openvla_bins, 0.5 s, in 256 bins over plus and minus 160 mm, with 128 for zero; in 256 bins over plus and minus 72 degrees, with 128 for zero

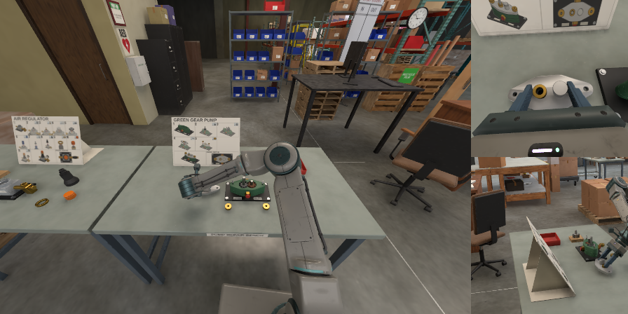R -171 150 811, 1 15 99, 100 -3 0, 68. Camera 649, 0 -80 -60

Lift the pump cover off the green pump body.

128 134 133 128 127 128 138
